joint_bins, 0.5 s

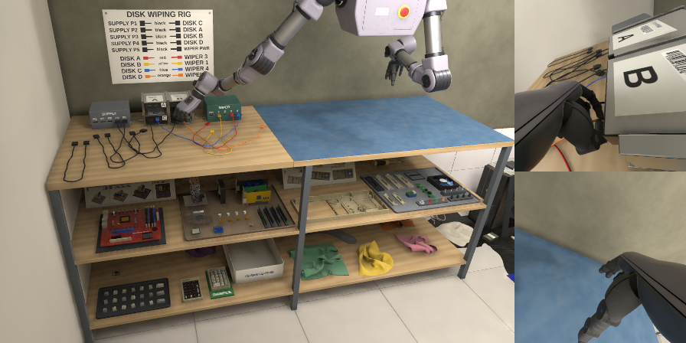R joints -27 6 134 -9 -72 24, 321 -321 188, 0 0 -100, 94 -34 0, 96, tips 15 -12 123, 26 105 124, 5 106 125, -16 106 122, -40 102 103. L joints 11 35 40 -4 -53 114, 343 727 28, 22 6 -97, 41 -91 3, 0, tips 16 -40 108, 22 -56 109, 5 -44 68, -11 -41 61, -27 -38 55. Torso joints 664. Base. Camera -1478 866 736, 85 -24 -47, -25 -97 3

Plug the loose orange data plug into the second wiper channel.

128 128 128 128 128 128 255 128 128 128 128 128 128 128 128 128 128 128 128 128 128 128 126 129 132 129 126 128 14 128 129 128 128 127 128 128 127 130 128 129 130 128 128 130 128 128 128 128
